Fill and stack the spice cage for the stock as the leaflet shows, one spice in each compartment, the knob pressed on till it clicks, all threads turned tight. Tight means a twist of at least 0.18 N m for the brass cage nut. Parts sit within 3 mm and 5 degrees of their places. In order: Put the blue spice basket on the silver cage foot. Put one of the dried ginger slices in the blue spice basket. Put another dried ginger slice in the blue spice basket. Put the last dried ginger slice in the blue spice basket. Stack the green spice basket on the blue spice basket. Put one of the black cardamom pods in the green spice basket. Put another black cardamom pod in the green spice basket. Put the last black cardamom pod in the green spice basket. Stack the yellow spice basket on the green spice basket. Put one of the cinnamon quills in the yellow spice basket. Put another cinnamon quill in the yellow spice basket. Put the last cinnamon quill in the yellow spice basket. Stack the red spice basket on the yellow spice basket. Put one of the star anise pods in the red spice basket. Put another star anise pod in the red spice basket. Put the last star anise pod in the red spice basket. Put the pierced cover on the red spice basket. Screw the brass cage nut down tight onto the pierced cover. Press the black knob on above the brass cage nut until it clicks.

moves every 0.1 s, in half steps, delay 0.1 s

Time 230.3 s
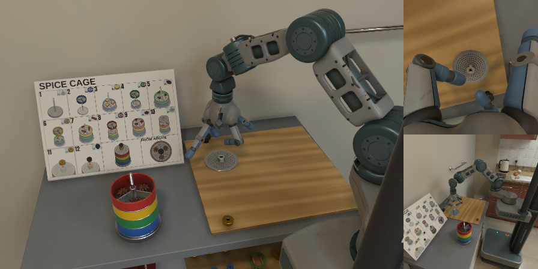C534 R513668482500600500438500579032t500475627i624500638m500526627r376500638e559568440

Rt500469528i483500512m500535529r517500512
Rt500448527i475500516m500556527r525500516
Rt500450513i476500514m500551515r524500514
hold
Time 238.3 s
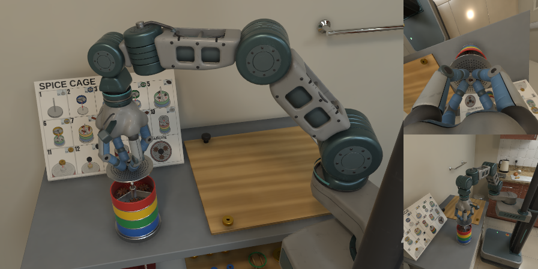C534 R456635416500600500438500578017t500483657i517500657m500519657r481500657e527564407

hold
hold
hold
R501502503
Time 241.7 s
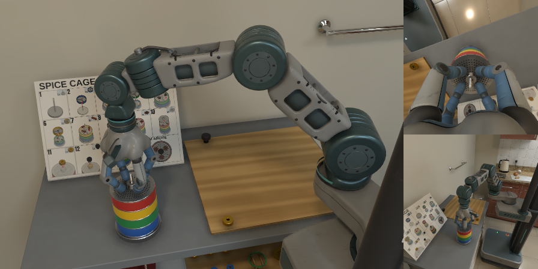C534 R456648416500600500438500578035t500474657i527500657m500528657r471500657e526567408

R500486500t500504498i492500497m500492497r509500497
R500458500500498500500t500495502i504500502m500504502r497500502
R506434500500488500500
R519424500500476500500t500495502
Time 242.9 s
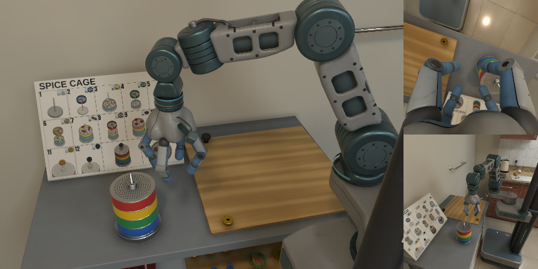C534 R487638416499600500401499514064t500458658i542500657m500541657r458500658e558552409

R591562499501446498500
R586568501501446498500
R578574501498448499500e535502503
R568576499498452499500e522510499
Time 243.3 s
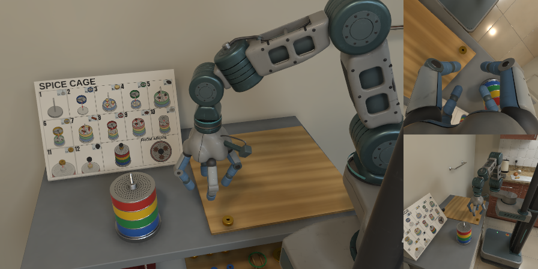C534 R506653416500600500403500474064t500458658i542500657m500541657r458500658e568551409

R553572499500460500500
R532562500500470500500
R513542500500480500500
R504518499
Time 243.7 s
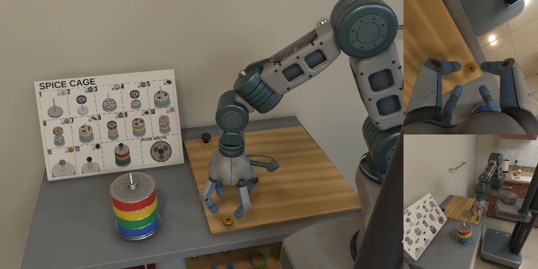C534 R516667416500600500414500449064t500458658i542500657m500541657r458500658e568553410

hold
hold
hold
R496516501t500512500i489500500m500488500r512500500
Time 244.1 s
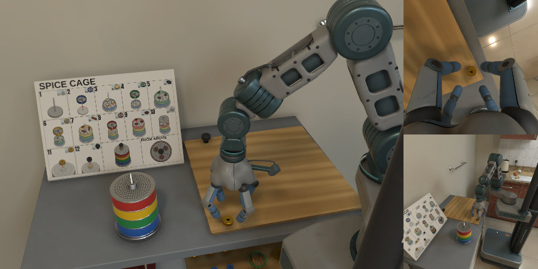C534 R516669416500600500415500447064t500458658i542500657m500541657r458500658e568553409

R494532500
R494540500t500502500i496500500m500496500r504500500
R496538501t500508497i488500496m500489496r512500496
R500532500t500503500i496500500m500497500r503500500
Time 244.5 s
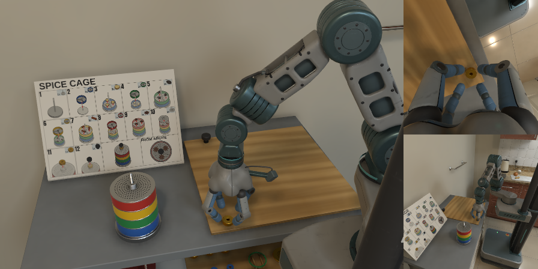C534 R515675416500600500415500447047t500467658i533500657m500532657r467500658e562556410

R500526500t500508498i491500497m500490497r510500497
R500514500t500513495i482500493m500481492r519500492
R500504500t500498500i502500501m500503501r497500501
Rt500494502i507500503m500508503
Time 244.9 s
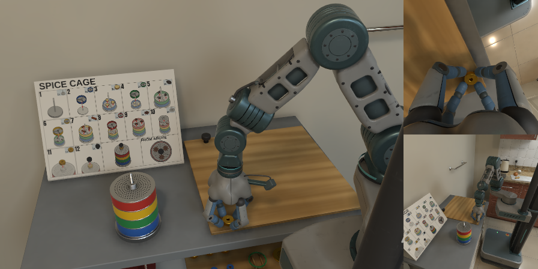C534 R515680416500600500415500447026t500476655i523500654m500522654r478500654e559558411

Rt500493503i508500504m500510504r490500504
Rt500502502i499500502m500500502r501500502
Rt500504500m500496500
Rt500506500i494500500m500494500r506500500
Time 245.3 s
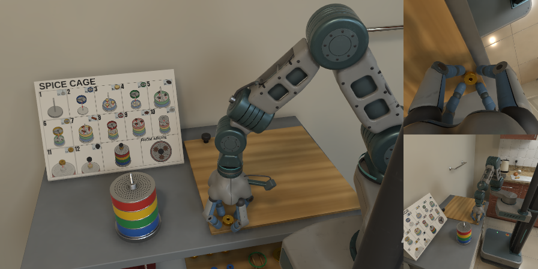C534 R515680416500600500415500447040t500471658i529500658m500530658r471500658e559558410

Rt500506500i494500500m500494500r507500500
Rt500505500i494500500m500495500r506500500
Rt500501500i494500500m500495500r507500500
Rt500503498i495500497m500496498r505500497
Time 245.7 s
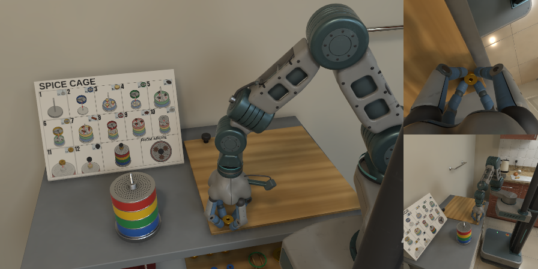C534 R515680416500600500415500447027t500477658i523500658m500523658r477500659e559558410

Rt500507497i491500495m500492496r509500495
Rt500510496i486500493m500488494r514500493
Rm500487494r514500493
hold
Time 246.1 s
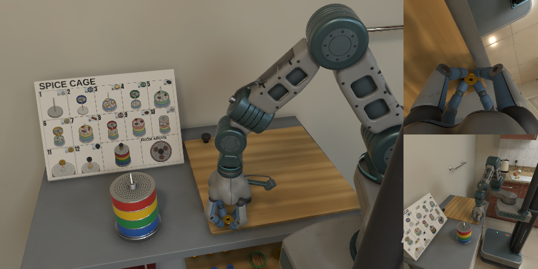C534 R515680416500600500415500447024t500479657i522500658m500522657r479500658e559558410

hold
R497478501500492500500r513500494
R489452501500484500500
R473430499500472500500
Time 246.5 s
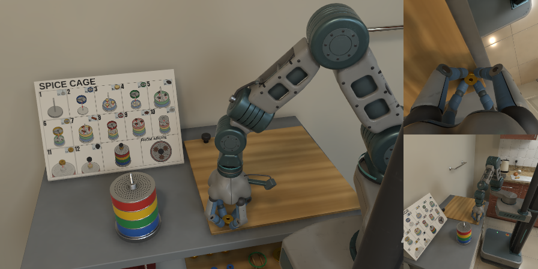C534 R515678416500600500416500445024t500479657i522500658m500522657r479500658e560557410

R454418499501460498500
R439416501501454498500
R428420501500454500500
R422426501500454500500
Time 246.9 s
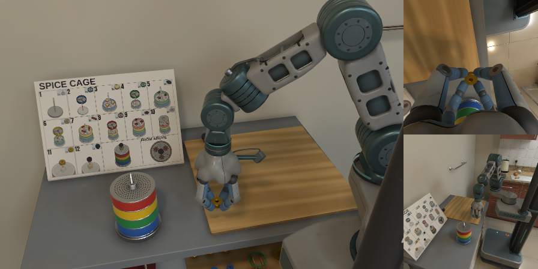C534 R506662416500600500434500425024t500479657i522500658m500522657r479500658e563553410

R419430503500452500500
R415432501500450500500
R413434501500450500500
R411438500500450500500
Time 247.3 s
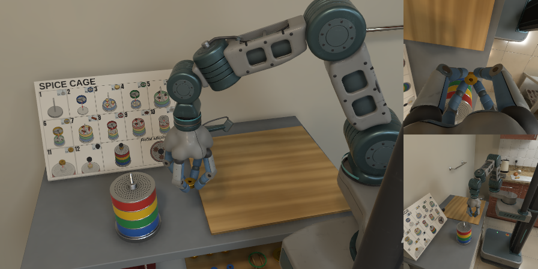C534 R486644416500600500468499405024t500479657i522500658m500522657r479500658e552554410

R407444501500448500500
R405450500502444501500
R405460500502440501500
R420482501500446500500
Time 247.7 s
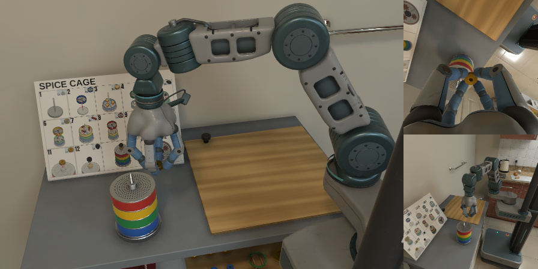C534 R467632417500600500508500400024t500479657i522500658m500522657r479500658e536560408

R441504501500454500500
R466524501501466503500
R484532499501480503500
R496522501
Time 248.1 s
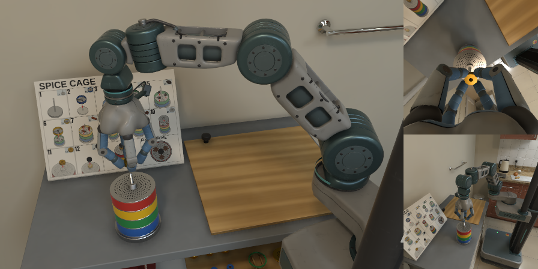C534 R456633417500600500536500407024t500479657i522500658m500522657r479500658e528564408

R498508499500498500500
hold
hold
R502502501
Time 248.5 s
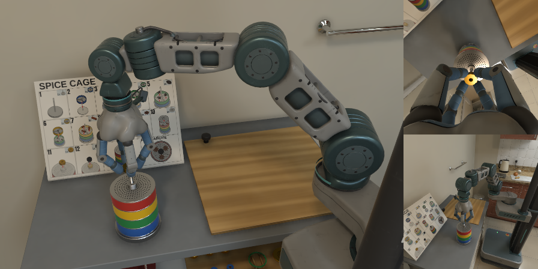C534 R455636417500600500539500408024t500479657i522500658m500522657r479500658e527565408

R504506501
R503508499
R500508500
R500508500
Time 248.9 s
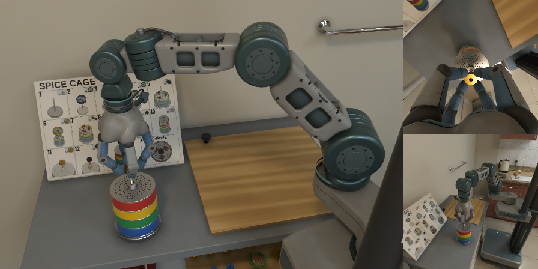C534 R456637417500600500539500408024t500479657i522500658m500522657r479500658e527565408

R502508501
hold
R500502500
hold
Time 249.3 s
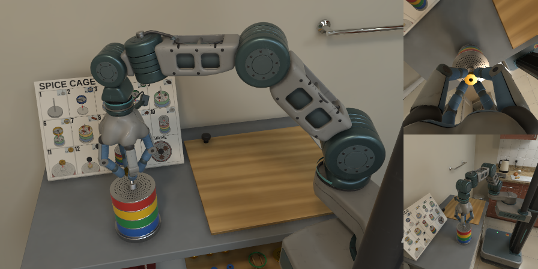C534 R456639417500600500539500408024t500479657i522500658m500522657r479500658e527565408

hold
R500506500500468500500e501510503
R500514500500438500500
R500516500500428500500
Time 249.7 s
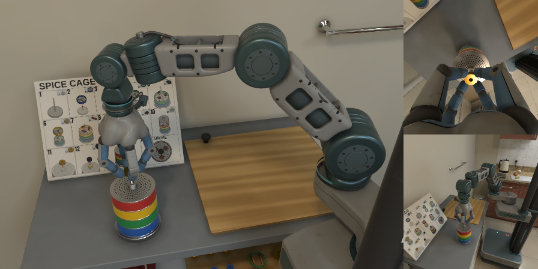C534 R456639417500600500547500412024t500479657i522500658m500522657r479500658e527566408

R501514498499428502500
R501512498499426502500
R502508501500432500500
R502506501500458500500
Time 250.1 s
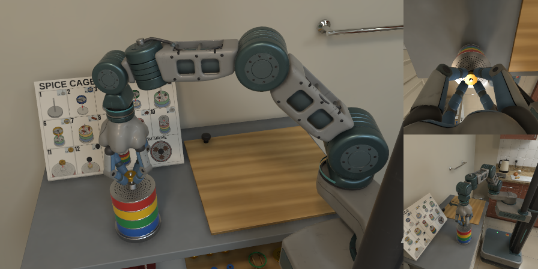C534 R456643417500600500589500455024t500479657i522500658m500522657r479500658e527568409

R500504500
R500500500500498500500
hold
hold
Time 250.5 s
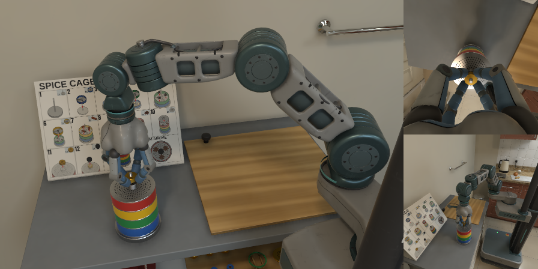C534 R456643417500600500594500466024t500479657i522500658m500522657r479500658e527568409

R500500500500546500500
R500502500500592500500
R500502500500610500500
R500500500500612500500e502500501
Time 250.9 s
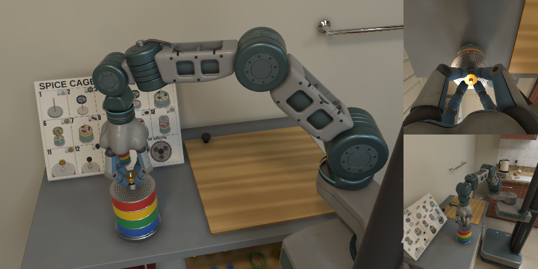C534 R456643417500600500571500430024t500479657i522500658m500522657r479500658e527567409

R500500500500612500500
R500500500500612500500
R500500500500612500500
R500500500500612500500
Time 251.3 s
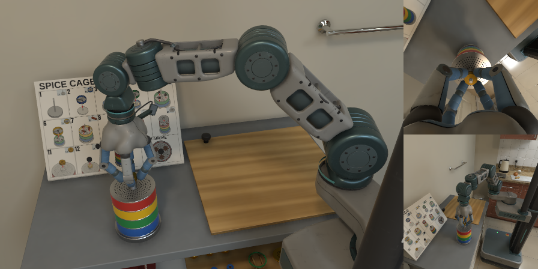C534 R456643417500600500496500400024t500479657i522500658m500522657r479500658e527566408

R500500500500612500500
R500500500500612500500
R500500500500612500500
R500500500500612500500e498500499
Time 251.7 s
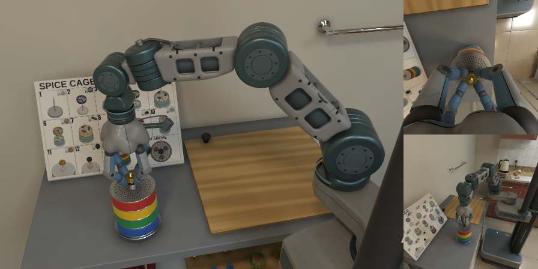C534 R456643417499600500431500428024t500479657i522500658m500522657r479500658e527565408

R500500500498610499500
R500500500498610499500
R500500500500612500500
R500500500500612500500
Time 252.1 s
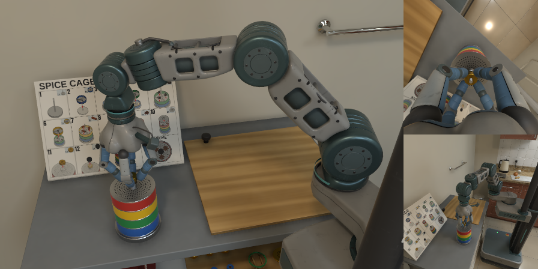C534 R456643417500600500401500513024t500479657i522500658m500522657r479500658e526564407

R500500500500612500500
R500500500500612500500
R500500500500612500500e500500500
R500500500500612500500
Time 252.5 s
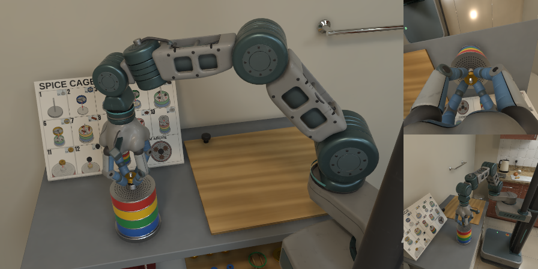C534 R456644417500600500434500575024t500479657i522500658m500522657r479500658e526563407

R500500500500612500500
R500500500500610500500
R500500500500610500500
R500500500500612500500
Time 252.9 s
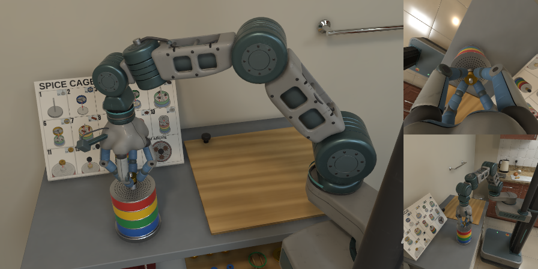C534 R456644417500600500521500598024t500479657i522500658m500522657r479500658e525562406

R500500500502612501500
R500500500502612501500
R500500500500612500500e498498499
R500500500500604500500t500506498i490500496m500490496r510500496
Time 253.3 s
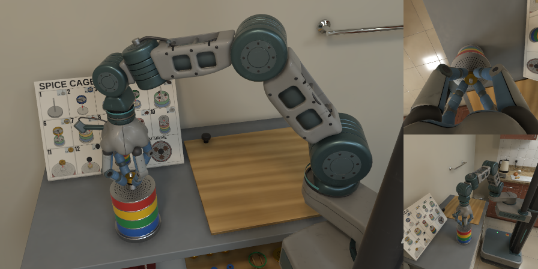C534 R456644417500600500587500550024t500479657i522500658m500522657r479500658e525561405

R500500500500566500500t500502500i497500499m500497499r503500499
Rt500499500i501500500m500501500r499500500
R500500500t500497500i503500500m500503500r497500500
R500500500500500500500t500495499i505500499m500505499r495500499
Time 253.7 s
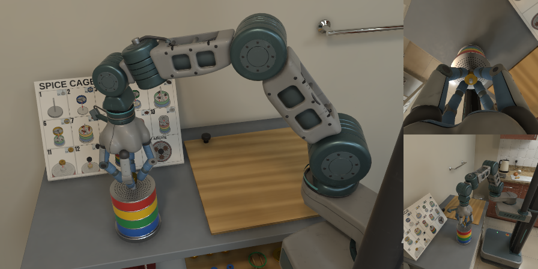C534 R456644417500600500599500513026t500478658i523500658m500523658r478500658e525560405

Rt500494499i505500499m500506499r494500499
Rt500496500m500503500r496500500
Rt500499500
hold
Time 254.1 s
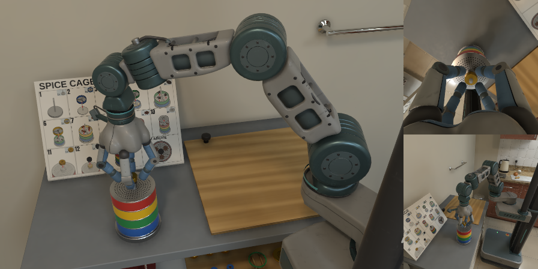C534 R456644417500600500599500513037t500472657i528500657m500528657r471500658e525560405

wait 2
R501500503500492500500i499500500
R499502502500454500500
R500500500500414500500
R501500498500394500500
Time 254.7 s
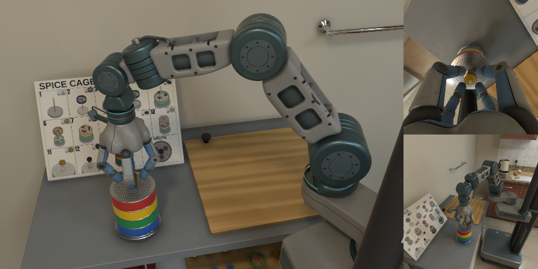C534 R456644417500600500596500526037t500472657i528500657m500528657r471500658e525561405

R500500500500390500500
R499500502500390500500
R500500500500388500500
R502500501500388500500
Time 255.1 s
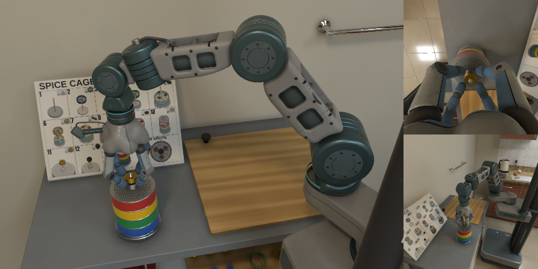C534 R456644417500600500548500588037t500472657i528500657m500528657r471500658e525562406

R502500501500390500500e504510508
R500500500500390500500
R500500500498390499500
R500498500498390499500
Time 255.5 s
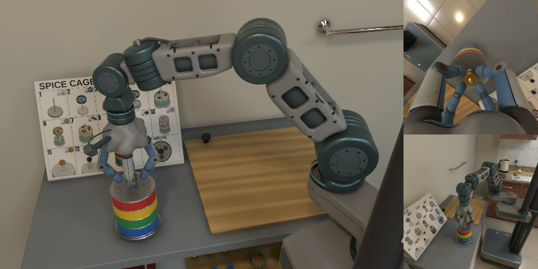C534 R456644417500600500459500591037t500472657i528500657m500528657r471500658e526563407

R500500500500390500500
R500500500500390500500
R500500500500390500500
R500500500500390500500
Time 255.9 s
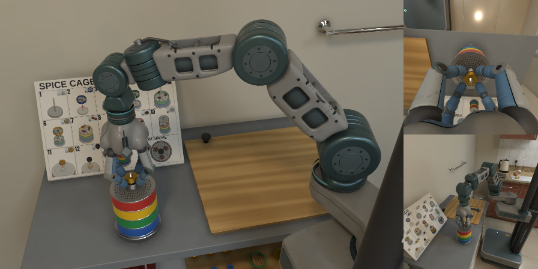C534 R456644417500600500405500532037t500472657i528500657m500528657r471500658e526564408

R500500500500390500500
R500500500500390500500
R502500501500390500500e503508503
R502500501500390500500
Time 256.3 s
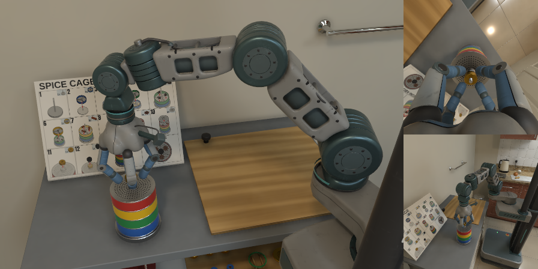C534 R456644417500600500408500462037t500472657i528500657m500528657r471500658e526565408

R500500500500390500500
R498500499500388500500
R500498500500388500500
R502498501500390500500
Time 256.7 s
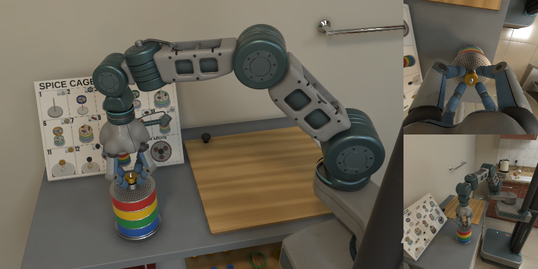C534 R456644417500600500466500406037t500472657i528500657m500528657r471500658e526566408

R501500498500390500500
R501500498500390500500
R500500500500390500500e506510502
R501500503499390502500
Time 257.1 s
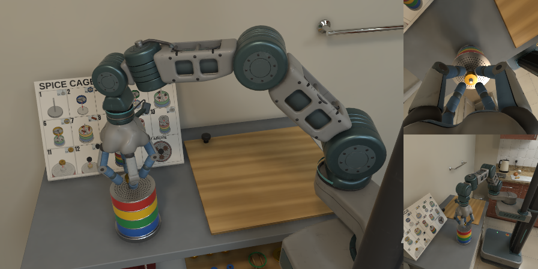C534 R456644417500600500546500411037t500472657i528500657m500528657r471500658e526567408

R502500501499398502500
R500500500500436500500
R499500497500476500500
hold
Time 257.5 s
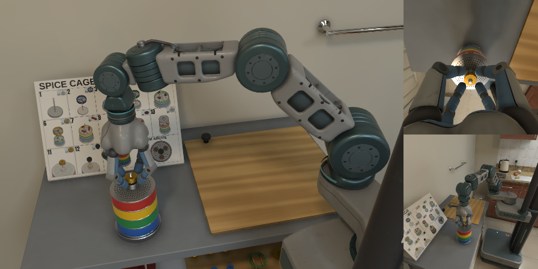C534 R456644417500600500592500460037t500472657i528500657m500528657r471500658e527568409

Rt500505500i496500500m500495500r506500499
hold
Rt500505500i496500500m500495500r506500500
Rt500505500i496500500m500495500r504500500
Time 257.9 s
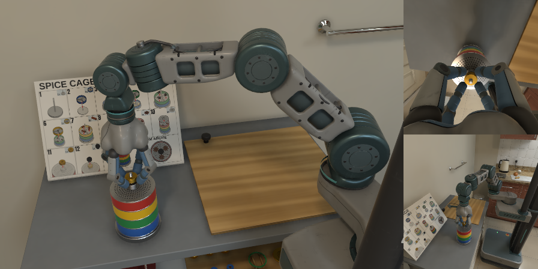C534 R456644417500600500592500461030t500476657i525500657m500525657r475500657e527568409

Rt500505500i496500500m500495500r504500500
Rt500499500i496500500m500499500r499500500
Rt500502499i498500499m500496498r503500499
Rt500506497i494500497m500491496r508500496
Rt500509496i491500495m500488494r512500494
Rt500506497i492500496m500491496r509500496
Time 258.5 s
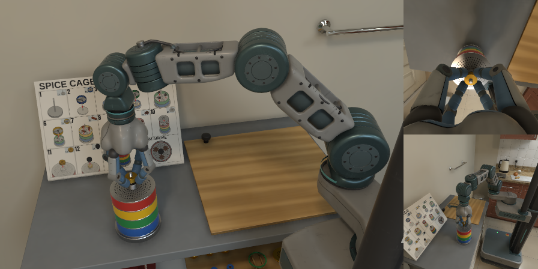C534 R456644417500600500592500461023t500479657i521500657m500521657r479500657e527568409

Rm500491496
Rt500506498
Rm500490496
Rr509500496
Rt500507497i492500496
R500500500500506500500i491500496m500489495r510500496
R500500500500544500500
R500498500500586500500
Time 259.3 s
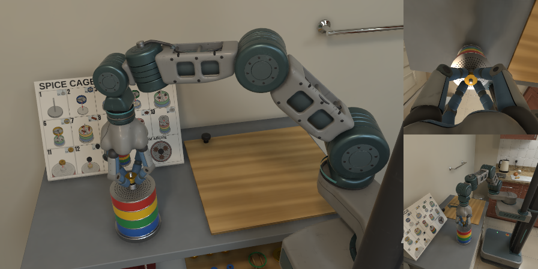C534 R456644417500600500586500449023t500479657i521500657m500521657r479500657e527568409

R500498500500608500500i490500496m500488495r511500496
R500498500500612500500t500508496i489500495m500487494r512500495
R500498500500610500500e500498500
R500500500501610498500
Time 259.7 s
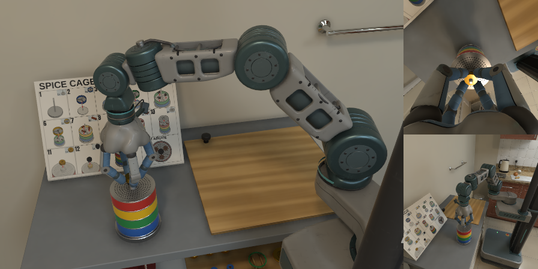C534 R456644417500600500523500403023t500480657i521500657m500521657r479500657e527567409

R500498500501612498500
R500498500500612500500
R500498500500610500500
R500498500500610500500
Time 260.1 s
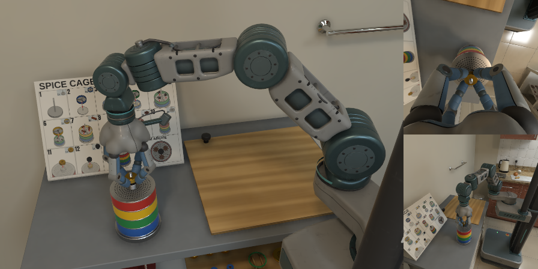C534 R456644417500600500444500417023t500480657i521500657m500521657r479500657e526566408

R500498500500610500500e500500500
R500498500500610500500
R500498500500610500500
R500498500500612500500
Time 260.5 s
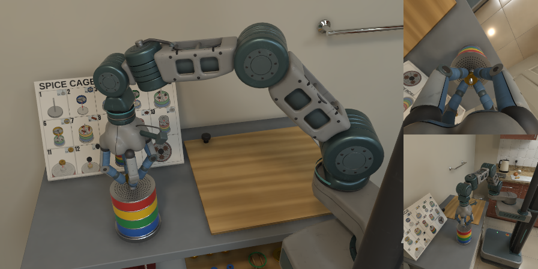C534 R456644417500600500401500484023t500479657i521500657m500521657r479500657e526565408

R500498500500612500500
R499498502500610500500
R499498502500610500500
R499498502500610500500
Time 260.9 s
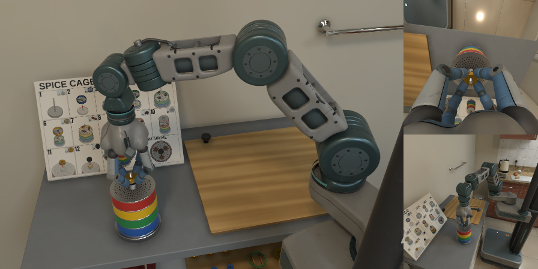C534 R456644417500600500415500553023t500479657i521500657m500521657r479500657e526564407

R499498502500610500500e499500502
R499498502500612500500
R499498502499612502500
R499498502500610500500
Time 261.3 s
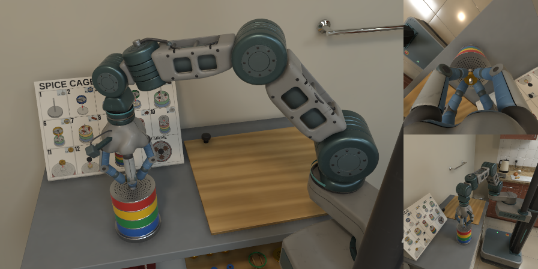C534 R456644417500600500492500600023t500479657i521500657m500521657r479500657e525563407

R499498502500610500500
R499498502502610501500
R500498500502612501500
R499498502500612500500
